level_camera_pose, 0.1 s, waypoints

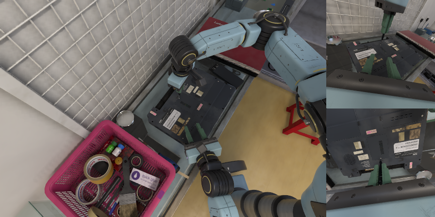R 38 611 376, -1 100 0, -53 0 -85, 9. L 78 629 212, -24 34 91, 97 0 25, 34. Camera 734, -4 90 43, 100 5 0
R510653344499600500447500415009 L520657303476534591597500525034

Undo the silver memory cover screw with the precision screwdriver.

R510652344499600500497500400000 L519657303476534591597500525034
